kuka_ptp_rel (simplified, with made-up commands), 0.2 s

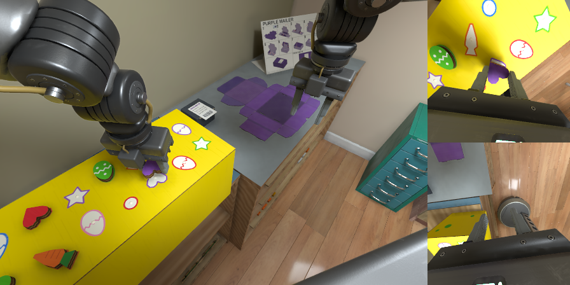R joints 142 48 -130 120 -75 28 28, 436 -364 349, 0 0 -100, -81 -59 0, 50. L joints 124 5 -107 118 -61 14 -3, 429 15 305, 15 -8 -99, -46 -89 0, 42. Torso joints 758. Base. Head -18 47. Camera 126 -25 674, 65 -21 -73, -31 -95 0

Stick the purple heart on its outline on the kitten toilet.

R: PTP_REL {A1 -0.05, A2 -0.04, A3 -0.01, A4 -0.09, A5 0.01, A6 0.00, A7 -0.05}
L: PTP_REL {A1 -1.84, A2 -0.38, A3 -1.02, A4 0.15, A5 0.40, A6 -2.21, A7 -1.00}
L: GRIP(36.6)
